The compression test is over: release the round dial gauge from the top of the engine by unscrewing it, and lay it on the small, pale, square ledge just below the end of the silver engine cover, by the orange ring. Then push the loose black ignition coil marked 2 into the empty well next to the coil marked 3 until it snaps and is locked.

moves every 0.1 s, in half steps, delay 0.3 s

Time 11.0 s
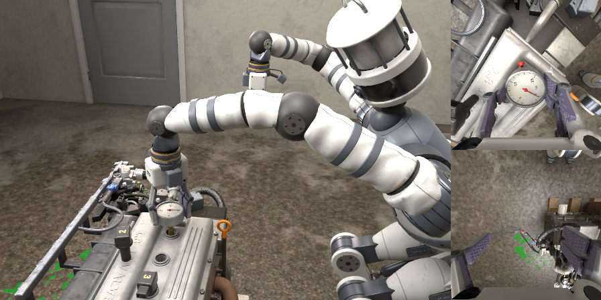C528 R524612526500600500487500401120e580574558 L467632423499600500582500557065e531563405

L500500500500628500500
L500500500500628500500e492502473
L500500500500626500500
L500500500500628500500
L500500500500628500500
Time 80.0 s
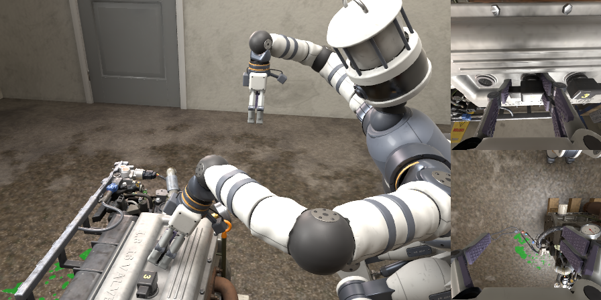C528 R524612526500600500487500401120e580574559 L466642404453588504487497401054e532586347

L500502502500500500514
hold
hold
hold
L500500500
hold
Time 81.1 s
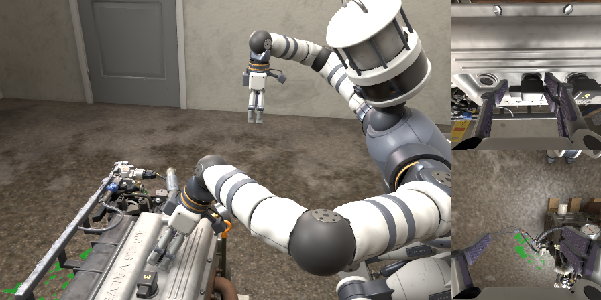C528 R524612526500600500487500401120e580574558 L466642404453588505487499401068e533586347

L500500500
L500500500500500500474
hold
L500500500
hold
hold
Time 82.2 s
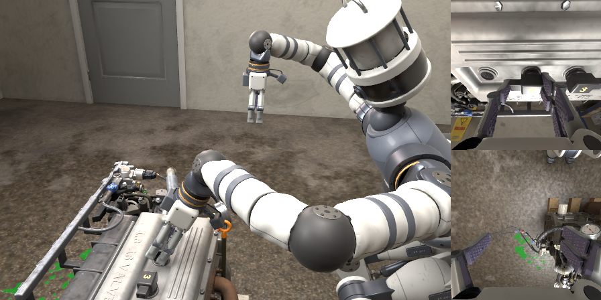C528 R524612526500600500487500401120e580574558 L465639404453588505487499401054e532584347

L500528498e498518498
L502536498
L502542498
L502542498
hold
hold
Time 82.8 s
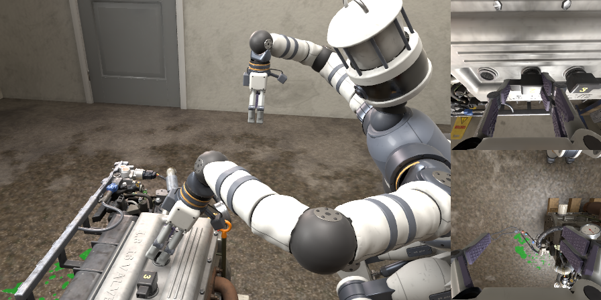C528 R525612526500600500487500401120e580574558 L466640404451587505487498401054e533586347

L502526500
L500512500
L500502500
L500496500
L500494500
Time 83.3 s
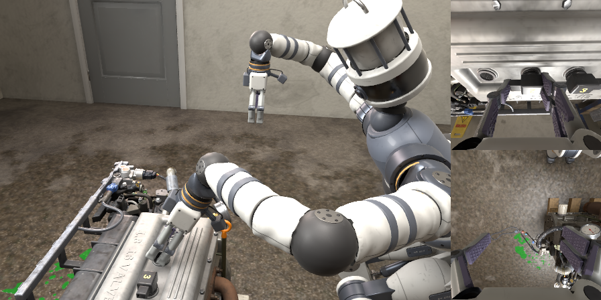C528 R524612526500600500487500401120e580575558 L466640404451587505487498401054e533586346

hold
hold
L500500500500500500500
hold
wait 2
L500500500500500500516
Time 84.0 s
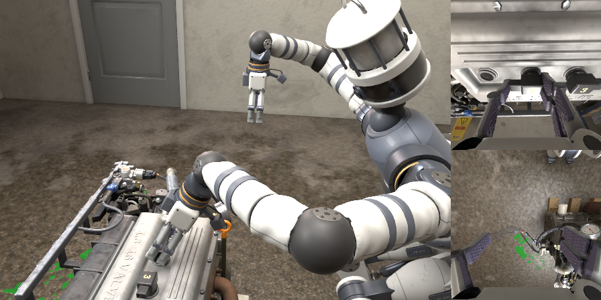C528 R524612526500600500487500401120e580574558 L465640404453588505487499401054e533585347

hold
hold
hold
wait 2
L504494500
L508474499
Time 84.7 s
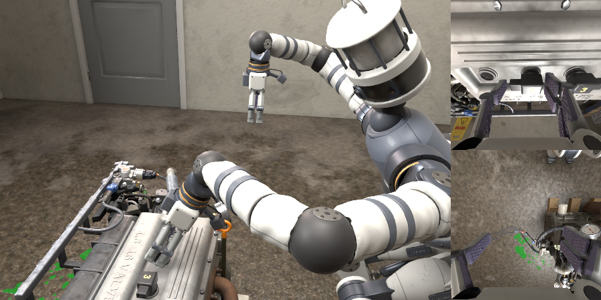C528 R524612526500600500487500401120e580574558 L465640404453588505487499401070e533585347

L514450497500500498530
L520430498
L524416498
L528402498e515466493
L526400496
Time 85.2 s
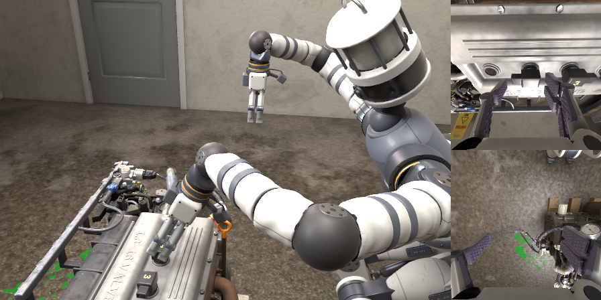C528 R524612526500600500487500401120e580574558 L467633404453588505487499401071e533583346

L522418498
L512446499
L506474501
L502492500
hold
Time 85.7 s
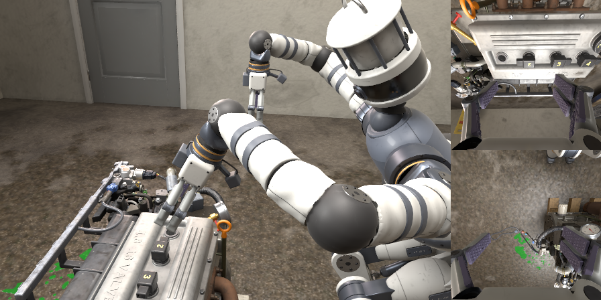C528 R524612526500600500487500401120e580574558 L473612403453588506486499401100e537574345

hold
hold
hold
hold
hold
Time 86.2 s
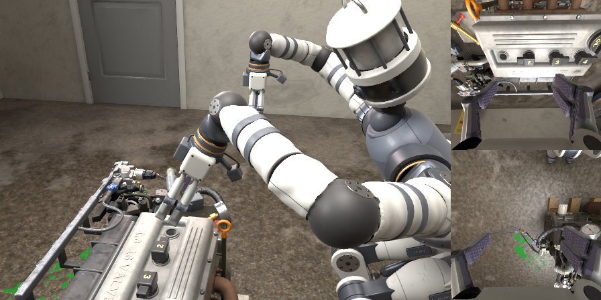C528 R524612526500600500487500401120e580574558 L474610403454588505487499401100e537572345

hold
hold
hold
hold
hold
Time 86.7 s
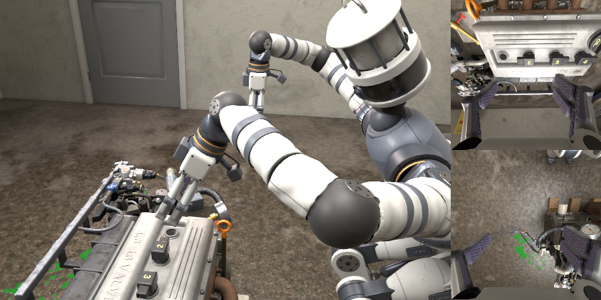C528 R524612526500600500487500401120e580574558 L474610403454588505487499401100e537572345

done
